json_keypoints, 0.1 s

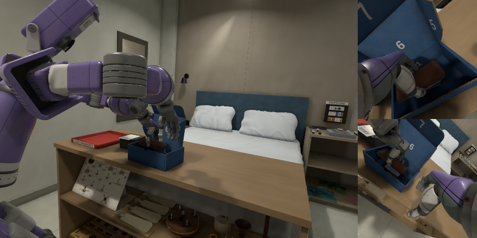R 452 -295 982, -8 -3 -100, 94 34 -8, 68, tips 15 5 125, 21 88 125, 4 88 125, -12 89 122. L 540 -107 901, -3 0 -100, -98 -19 3, 51, tips 15 -12 124, 21 -78 126, 4 -78 125, -13 -78 121. Base. Camera -109 -898 1192, 72 68 -15, 69 -72 6
{"right": {"points": [461.4, -291.7, 1101.3, 410.8, -310.2, 985.3, 493.2, -280.0, 978.0], "thumb": [15.2, 5.2, 124.6], "index": [21.2, 88.0, 125.2], "middle": [4.3, 88.3, 125.5], "ring": [-12.5, 89.0, 121.6]}, "left": {"points": [543.3, -106.7, 1020.9, 504.8, -113.6, 902.0, 574.4, -100.3, 899.8], "thumb": [14.8, -12.4, 124.5], "index": [20.6, -78.2, 125.5], "middle": [3.6, -78.5, 125.4], "ring": [-12.6, -78.4, 121.3]}, "base": [0.0, 0.0, 0.000]}

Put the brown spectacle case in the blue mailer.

{"right": {"points": [461.2, -291.6, 1101.3, 410.6, -310.0, 985.3, 493.2, -279.7, 978.0], "thumb": [15.4, 5.2, 124.9], "index": [21.4, 88.2, 125.5], "middle": [4.3, 88.5, 125.5], "ring": [-12.2, 89.0, 121.1]}, "left": {"points": [559.9, -110.4, 994.6, 531.7, -115.8, 874.8, 587.2, -105.8, 874.5], "thumb": [12.8, -31.4, 121.5], "index": [20.3, -67.5, 124.2], "middle": [3.9, -72.9, 124.3], "ring": [-12.4, -76.1, 121.4]}, "base": [0.0, -0.1, 0.000]}
